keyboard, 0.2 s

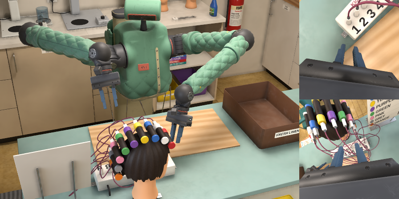R -150 853 1361, 21 81 -54, -98 13 -17, 33. L 118 1107 1477, -18 89 -42, -77 14 63, 23. Base. Camera 1210, 0 52 85, 100 0 0

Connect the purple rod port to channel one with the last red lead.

R> a20 f2 w30 e3 z14 L> d10 r3 w20 i5 e3 l6 z12
